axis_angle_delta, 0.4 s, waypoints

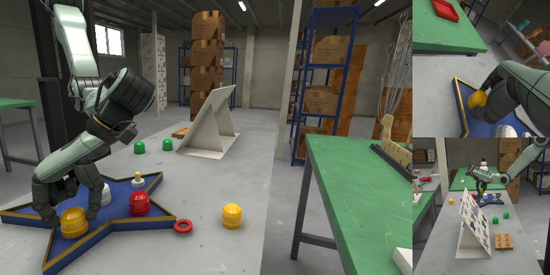R 674 -50 59, 1 0 -100, -20 -98 0, 24, tips 19 26 148, 20 83 150, 8 54 76, -14 52 67. Base. Camera 1118 -29 330, -82 50 -28, 52 86 3

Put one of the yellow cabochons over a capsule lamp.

position: -0.1 0.1 -0.1; rotation: -0.02 0.04 1.00 7.5; gripper: 2.6; thumb: 0.0 -0.1 0.0; index: 0.0 0.1 0.0; middle: 0.0 -0.1 0.0; ring: 0.0 0.0 0.0
